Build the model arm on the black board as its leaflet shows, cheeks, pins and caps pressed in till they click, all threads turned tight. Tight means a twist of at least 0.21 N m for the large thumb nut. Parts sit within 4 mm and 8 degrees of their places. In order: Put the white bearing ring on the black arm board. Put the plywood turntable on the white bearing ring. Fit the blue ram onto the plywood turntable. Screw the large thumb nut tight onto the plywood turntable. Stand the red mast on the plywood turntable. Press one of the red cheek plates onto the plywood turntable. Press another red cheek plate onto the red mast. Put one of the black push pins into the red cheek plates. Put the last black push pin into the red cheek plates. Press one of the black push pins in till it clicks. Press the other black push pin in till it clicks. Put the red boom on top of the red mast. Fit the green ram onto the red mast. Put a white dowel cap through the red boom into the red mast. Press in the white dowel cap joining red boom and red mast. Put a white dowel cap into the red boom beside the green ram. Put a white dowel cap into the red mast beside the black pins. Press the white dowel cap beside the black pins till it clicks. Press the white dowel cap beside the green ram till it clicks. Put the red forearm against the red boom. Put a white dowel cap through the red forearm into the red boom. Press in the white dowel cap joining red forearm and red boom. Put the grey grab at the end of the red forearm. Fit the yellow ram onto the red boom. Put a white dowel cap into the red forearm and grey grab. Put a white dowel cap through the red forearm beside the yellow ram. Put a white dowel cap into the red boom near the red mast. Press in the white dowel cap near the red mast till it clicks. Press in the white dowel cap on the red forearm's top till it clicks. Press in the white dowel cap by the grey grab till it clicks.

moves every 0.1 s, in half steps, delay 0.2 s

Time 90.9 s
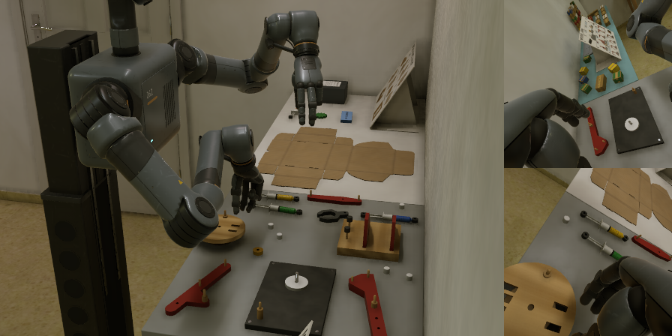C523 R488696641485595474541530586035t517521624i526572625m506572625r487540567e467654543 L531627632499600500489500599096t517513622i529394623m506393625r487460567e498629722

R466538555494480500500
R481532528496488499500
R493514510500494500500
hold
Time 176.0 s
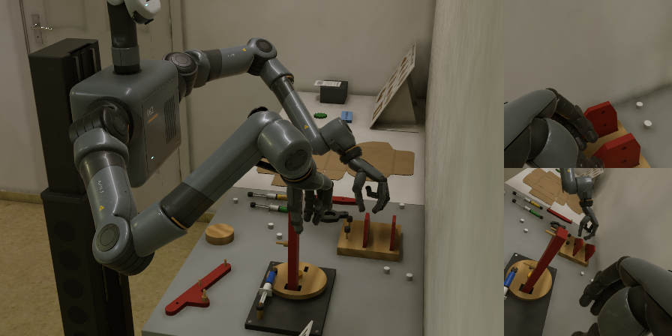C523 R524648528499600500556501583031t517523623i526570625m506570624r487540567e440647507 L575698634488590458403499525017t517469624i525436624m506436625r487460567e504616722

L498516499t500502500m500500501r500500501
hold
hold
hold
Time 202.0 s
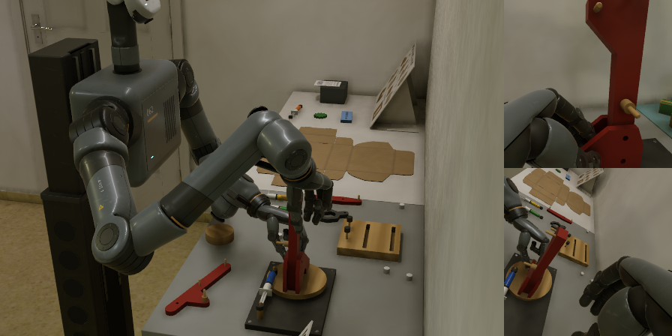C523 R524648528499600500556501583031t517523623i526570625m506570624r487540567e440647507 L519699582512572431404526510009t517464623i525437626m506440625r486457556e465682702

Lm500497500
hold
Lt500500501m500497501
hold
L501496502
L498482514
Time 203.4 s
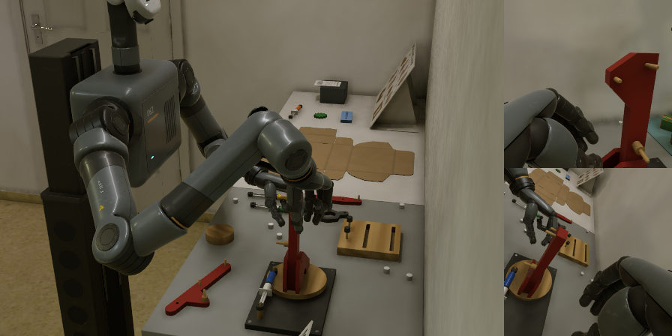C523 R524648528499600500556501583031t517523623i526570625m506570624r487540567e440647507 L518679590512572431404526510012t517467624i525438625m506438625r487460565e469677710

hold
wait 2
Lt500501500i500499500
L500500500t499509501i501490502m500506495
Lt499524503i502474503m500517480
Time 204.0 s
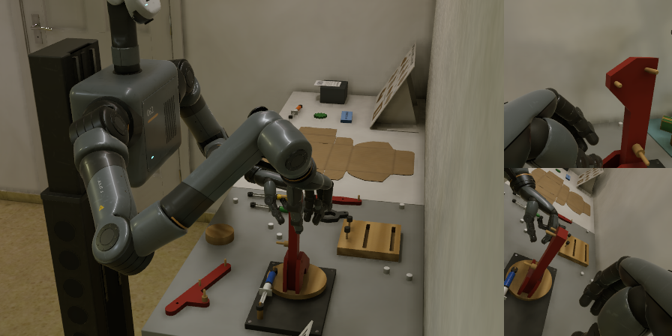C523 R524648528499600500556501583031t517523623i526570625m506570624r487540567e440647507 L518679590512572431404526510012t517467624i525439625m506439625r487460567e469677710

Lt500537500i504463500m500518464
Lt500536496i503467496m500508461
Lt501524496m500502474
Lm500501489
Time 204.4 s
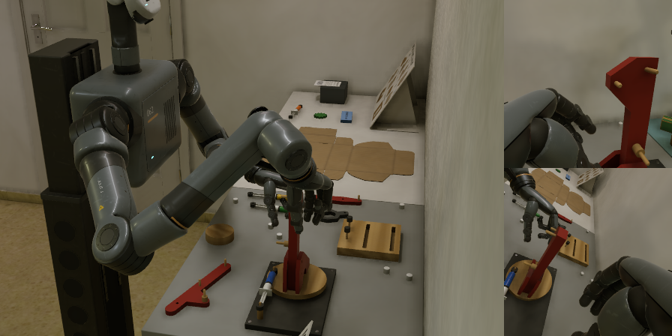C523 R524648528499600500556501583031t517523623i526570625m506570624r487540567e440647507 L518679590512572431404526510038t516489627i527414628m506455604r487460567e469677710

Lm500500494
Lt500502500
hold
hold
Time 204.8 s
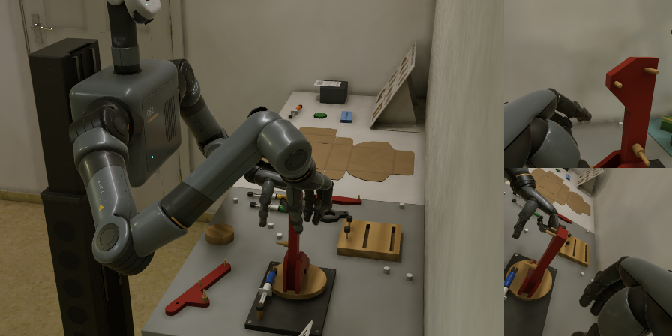C523 R524648528499600500556501583031t517523623i526570625m506570624r487540567e440647507 L518679590512572431404526510068t517512622i529399625m506457576r487460567e469677710

hold
L506492506506504500500t500489502i500503500
L513484512515506500500t500483502i499508500
L523482522518508501500t500484501i499509499
L532488526522512503500t500488500
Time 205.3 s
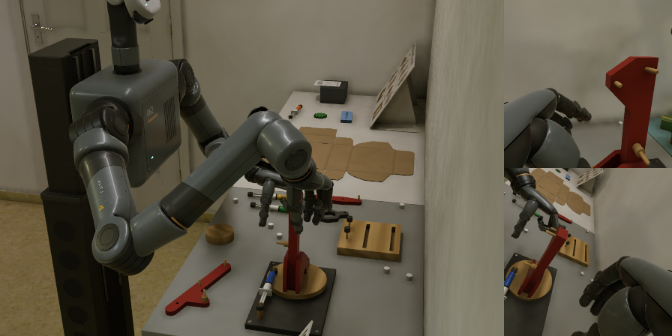C523 R524648528499600500556501583031t517523623i526570625m506570624r487540567e440647507 L519678591511574434404526513062t517507623i528402626m506456575r487460567e473675711

L538500533524514503500t500489500i500506499e554446529
L543510536526514504500t500486500i499510500
L546516539524516503500t500487500i499513500
L546520541520516504500t500490500i499512500
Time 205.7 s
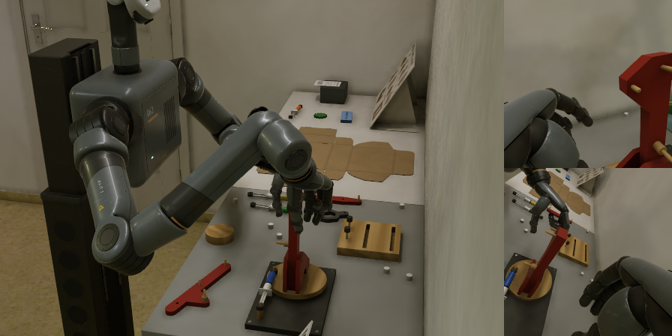C523 R524648528499600500556501583031t517523623i526570625m506570624r487540567e440647507 L525677597505583445405521524043t517492624i527411625m506456575r487460567e481667715

L544522541518516503500t500493500i499512500
L542522540516518503500t500494500i499511500
L543520543511518504500t500500499i500504499
L545520543507518504500t501487497i499515496m500500498r500500498
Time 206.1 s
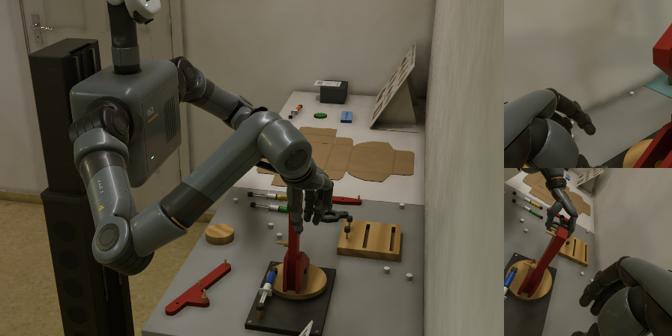C523 R524648528499600500556501583031t517523623i526570625m506570624r487540567e440647507 L536682607495592460409513540020t517478624i526428625m506456575r487460567e489653723

L545520543505518506500t500498500i500502500m500501500r500499500e512446522
L546520541505516506500t500491498i499509498m500500499r500500499
L546520541503516505500t499504501i500495502m500500501r500500501
L546522541500516506500
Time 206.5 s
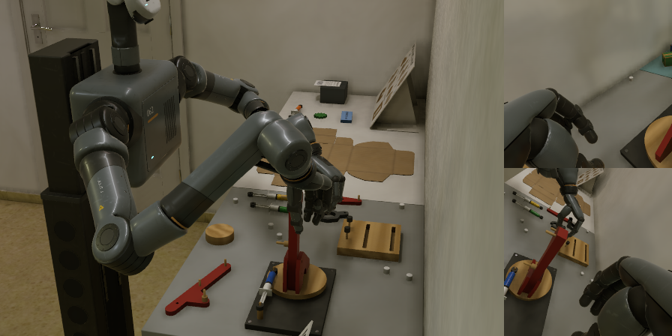C523 R524648528499600500556501583031t517523623i526570625m506570624r487540567e440647507 L546687617487593466416507553008t518471623i525437624m506456574r487460566e491642728

L547524538500514506500
L546526533500514506500
L538532526500514506500
L530536520501512504500
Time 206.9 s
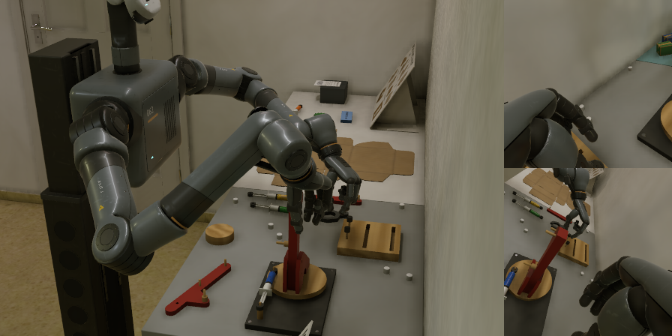C523 R524648528499600500556501583031t517523623i526570625m506570624r487540567e440647507 L556692626479593469422503562012t517474623i525434625m506456575r487460566e494636728

L521532513501508504500
L512524508501506502500
L505514504502504501500
hold
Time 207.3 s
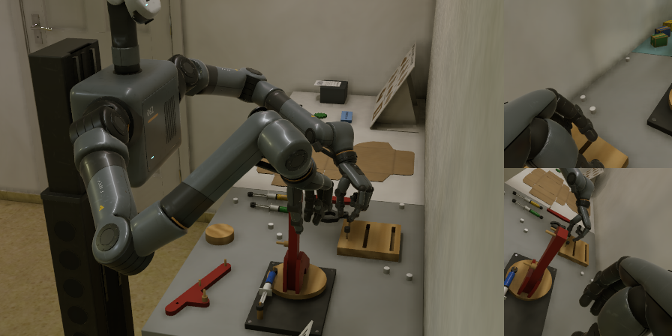C523 R524648528499600500556501583031t517523623i526570625m506570624r487540567e440647507 L562699630473592471427500569013t517474623i525434625m506456575r487460566e497637724

L500500500
hold
hold
L500518500t501498500i500502500
L500534500t501490498i499509497m500500498r500500499
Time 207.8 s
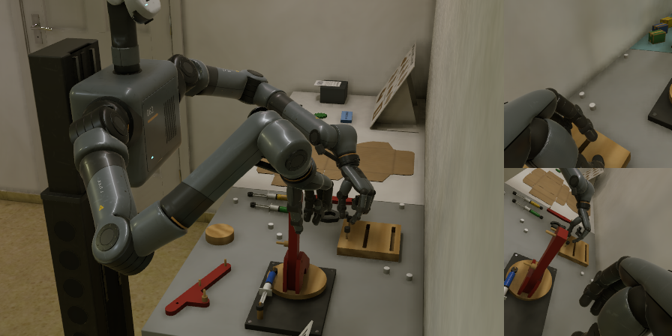C523 R524648528499600500556501583031t517523623i526570625m506570624r487540567e440647507 L562701630473592472428500569013t517474623i525434625m506456575r487460566e497638724

L500536500t500497499i500503499m500500501r500500501
L500526500t500490498i499509498m500500498r500500498
L500514500t500502501i500498501m500500501r500500501
Lt501495499i500505499m500500498r500500498
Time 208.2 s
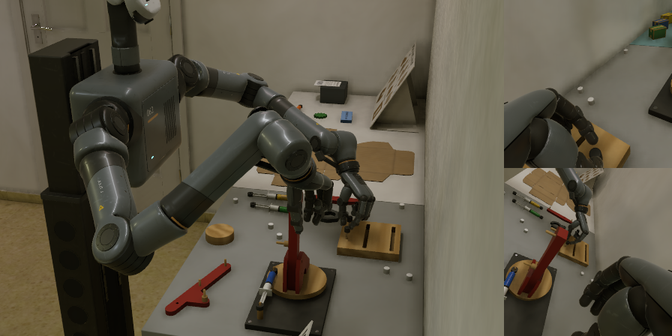C523 R524648528499600500556501583031t517523623i526570625m506570624r487540567e440647507 L562706630473592472428500569004t517468622i525440623m506456574r487460566e497640723

L499502502t501491498i499508497m500500497r500500497
Lt501494498i500505498
L500500500t501494499i500505499m500500497r500500497
L500502500499500502500t501489497i499510497m500500497r500500497
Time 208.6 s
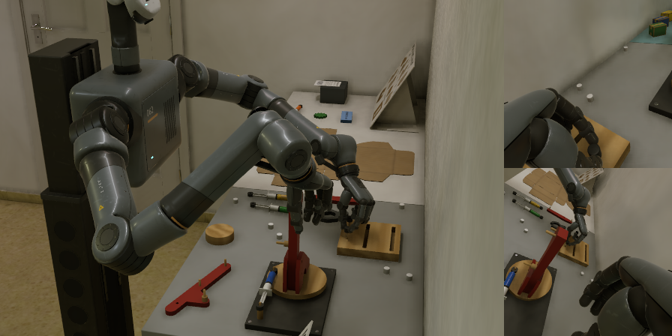C523 R524648528499600500556501583031t517523623i526570625m506570624r487540567e440647507 L562708630473592472428500569002t517467622i525441623m506456572r487460564e497641722

Li499511496m500500497
Lt502488497i499513496m500500497r500500497
L500500500m500500497
Lm500500497r500499498
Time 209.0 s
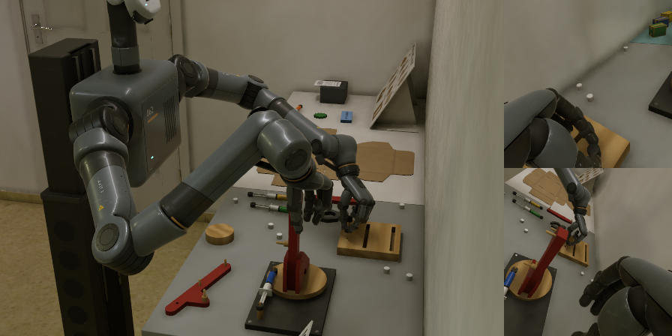C523 R524648528499600500556501583031t517523623i526570625m506570624r487540567e440647507 L562708630472592471428500569001t516466622i525441624m506456568r487460560e497641722

Li499512495m500500497r500499498
hold
hold
Lt503487496m500499499r500499499
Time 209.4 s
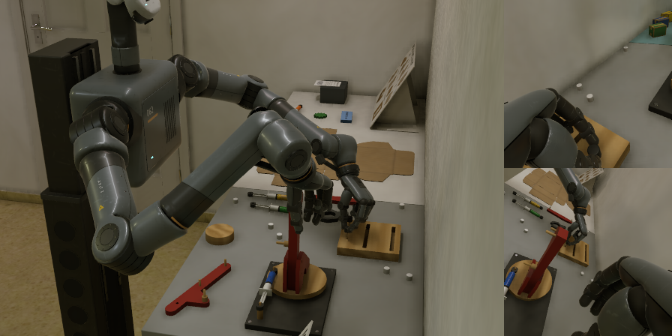C523 R524648528499600500556501583031t517523623i526570625m506570624r487540567e440647507 L562708630472592472428500569001t516466623i525442624m506456564r487459558e497641722

hold
hold
L500480500
L498458499501500498500
L490432493498506485500e493466523
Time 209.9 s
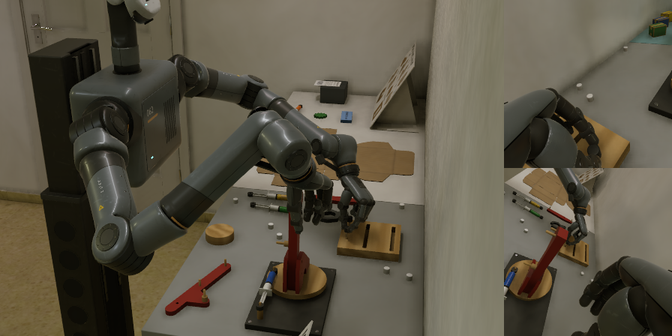C523 R524648528499600500556501583031t517523623i526570625m506570624r487540567e440647507 L562707630472592472428499569002t516466623i525442624m506455563r487458557e497641723

L476416482497514470500e486460531
L454418467496522457500
L429432451497526449500
L414450438500526446500
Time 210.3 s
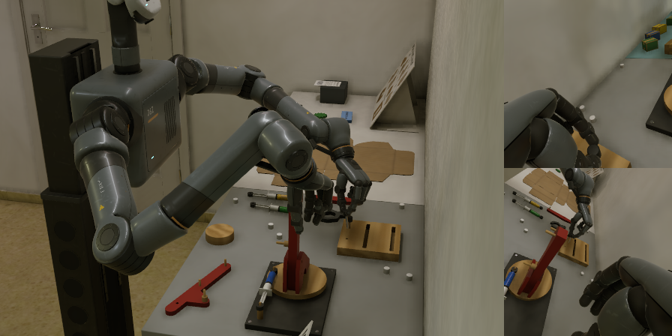C523 R524648528499600500556501583031t517523623i526570625m506570624r487540567e440647507 L559692627485595472434512574002t516466623i525442624m506455563r486458557e496635727

L404464431502528446500
L398480429504528447500
L396494428506524447500
L394510430510522449500t505487496r500499500
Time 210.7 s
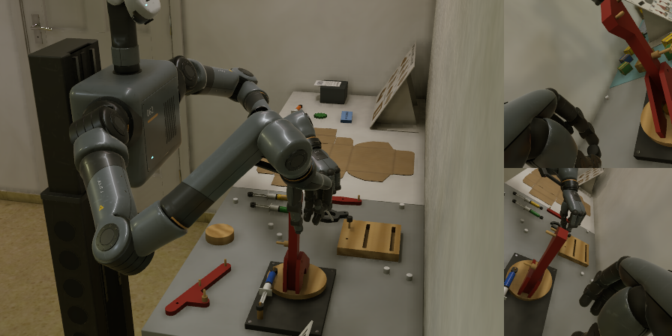C523 R524648528499600500556501583031t517523623i526570625m506570624r487540567e440647507 L538681612523593473465534587002t516466623i525442624m506455563r486458557e488642730

L397520433511522451500
L399530433513520452500
L401540434513518450500
L404548437515518450500
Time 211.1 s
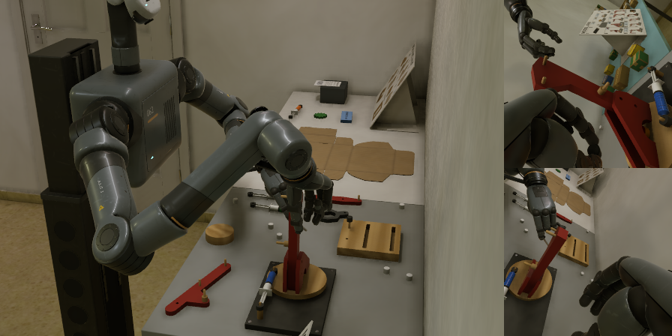C523 R524648528499600500556501583031t517523623i526570625m506570624r487540567e440647507 L516685597553581474493535594002t517467623i525442624m506455563r486457556e481663720

L408556438519518451500
L422562440522516448500
L442564442522514448500
L482550450520512454500
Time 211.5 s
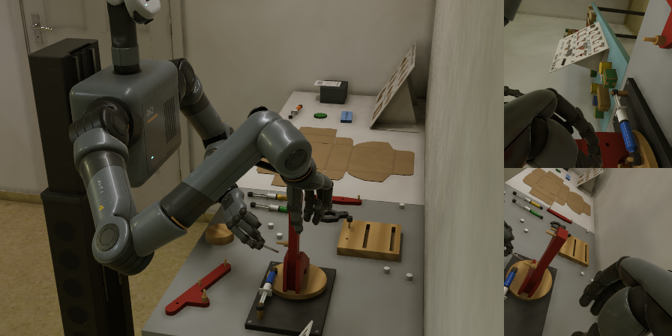C523 R524648528499600500556501583031t517523623i526570625m506570624r487540567e440647507 L497696583577559476516519597002t517467623i525441624m506455563r486457556e472678706

L520532462518508464500
L536516478510504480500
L535504490
L522500496
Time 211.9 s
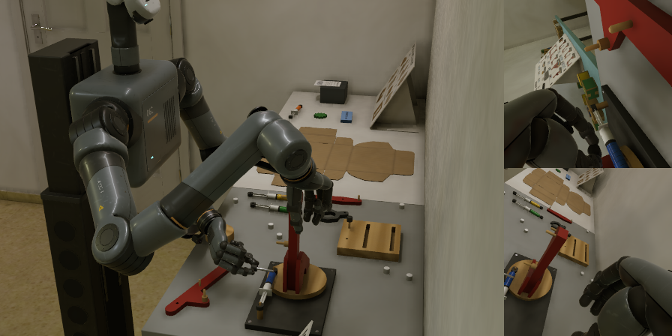C523 R524648528499600500556501583031t517523623i526570625m506570624r487540567e440647507 L497703575589539477525501597002t517467623i525441624m506455563r486457556e473681697

hold
L502500501
hold
L502500501
hold
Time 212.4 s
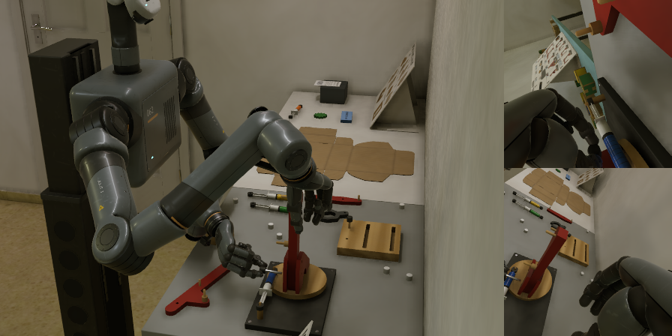C523 R524648528499600500556501583031t517523623i526570625m506570624r487540567e440647507 L501703574589539477525500597002t517467623i525441624m506455563r486457556e475680695

hold
L502498499499496498500
L504498499499494496500
L502498499
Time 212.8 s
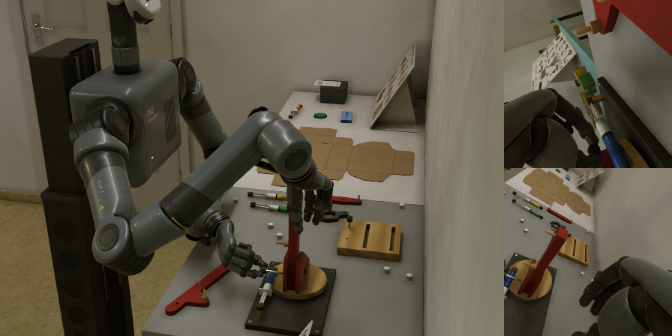C523 R524648528499600500556501583031t517523623i526570625m506570624r487540567e440647507 L502703574589538477525501597002t517467623i525441624m506455563r486457556e475680695

L501498498501498498500
hold
hold
hold
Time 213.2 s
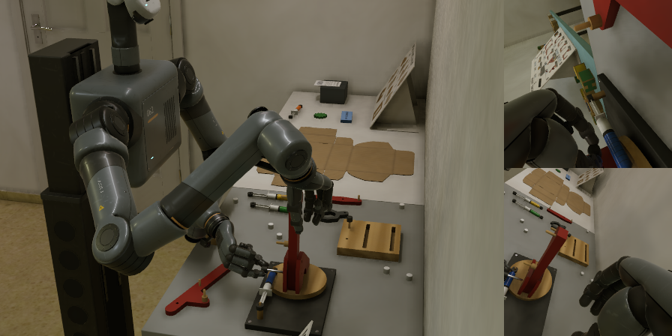C523 R524648528499600500556501583031t517523623i526570625m506570624r487540567e440647507 L502703573591536480522500598002t517467623i525441624m506455563r486457556e474681694

L502500501
L504500501
L504500501
L504500499
L504500499
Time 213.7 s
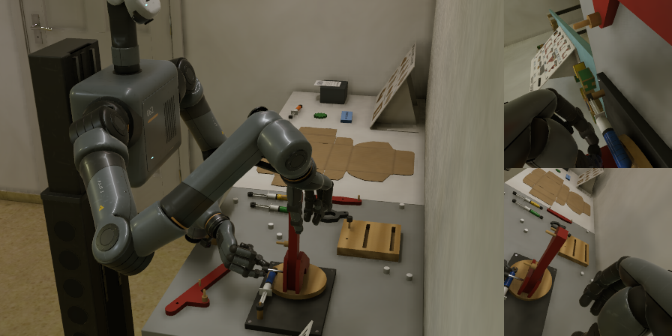C523 R524648528499600500556501583031t517523623i526570625m506570624r487540567e440647507 L503703574591537480522500598002t517467623i525441624m506455563r486457556e475681694

L504500499
L502500499
hold
hold
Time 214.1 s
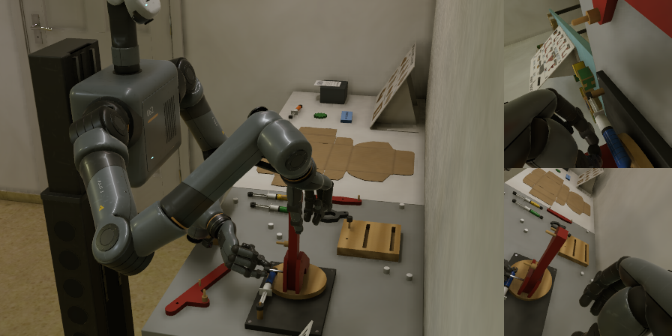C523 R524648528499600500556501583031t517523623i526570625m506570624r487540567e440647507 L504703573591537480522500598002t517467623i525441624m506455563r486457556e475681694

hold
L502498501
L506498500498502499500
L509500497
L511500497500500500500e511494497
L511500497
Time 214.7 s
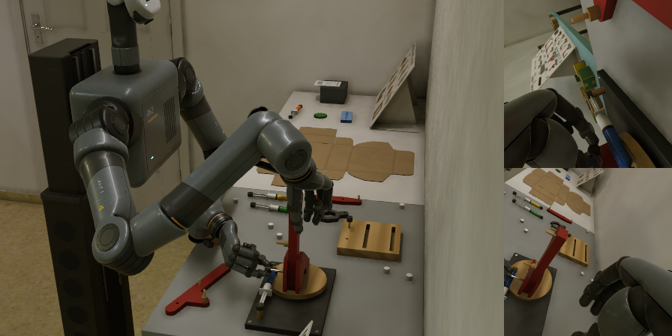C523 R524648528499600500556501583031t517523623i526570625m506570624r487540567e440647507 L505703573591536479523501597002t517467623i525441624m506455563r486457556e476680694

L511500497
L511500499
L511500499
L511500497
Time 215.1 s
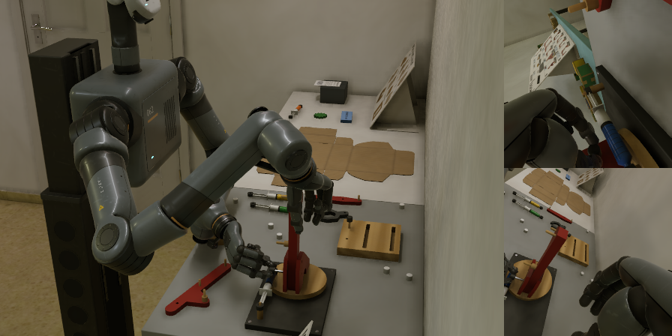C523 R524648528499600500556501583031t517523623i526570625m506570624r487540567e440647507 L508703572591536479522501597002t517467623i525441624m506455563r486457556e477679693

L509498497
L509498497
L511500497
L511500499
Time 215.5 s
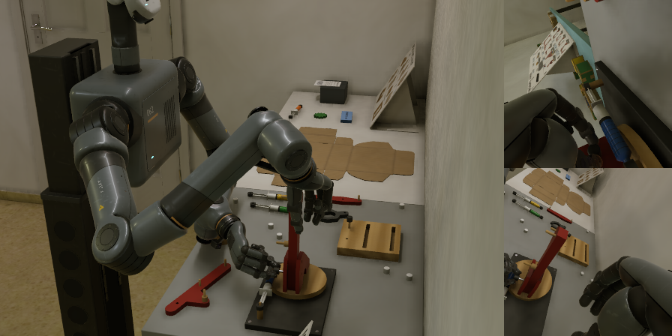C523 R524648528499600500556501583031t517523623i526570625m506570624r487540567e440647507 L510703572591536479522501597002t517467623i525441624m506455563r486457556e478679693

L509500499
L509500499
L507500498
L504500499
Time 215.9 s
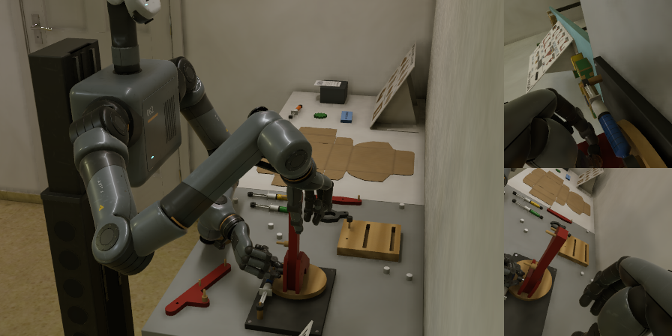C523 R524648528499600500556501583031t517523623i526570625m506570624r487540567e440647507 L512703571591536479522501597002t517467623i525441624m506455563r486457556e479679692

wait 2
Lt502492498i500506498
Lt500499500i500501500
Lt500501500i500499500
Lt500502500i500499500
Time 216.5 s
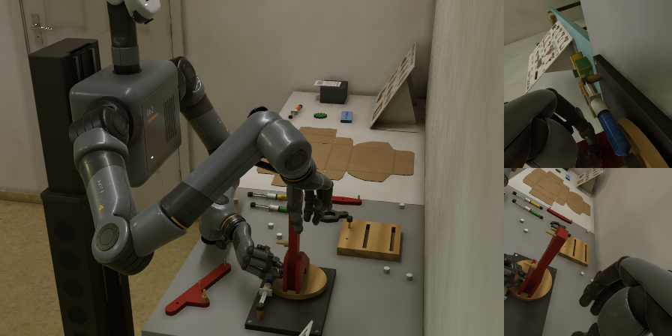C523 R524648528499600500556501583031t517523623i526570625m506570624r487540567e440647507 L513703571591536479523501597002t517467623i525441624m506455563r486457556e480679692

Lt500502500i500498500
Lt500502500i500498500
Lt500507500i500494500m500501504r500501503
Lt500508500i500494500m500500506r500501505
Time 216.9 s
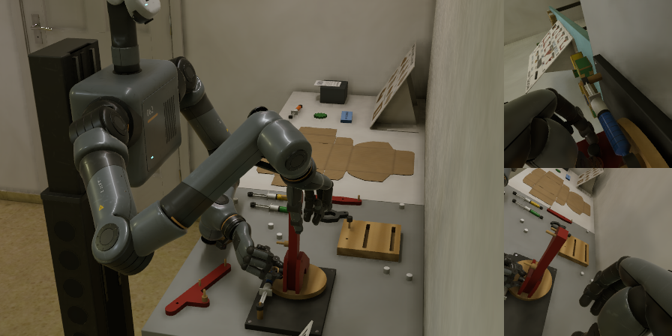C523 R524648528499600500556501583031t517523623i526570625m506570624r487540567e440647507 L513703571591536479522501597005t517469623i525439624m506455563r486457556e480679692

Lt500508500m500500506r500501505
Li500497501m500500506r500501505
Lt500500501m500500505r500501505
Lm500501505r500501504
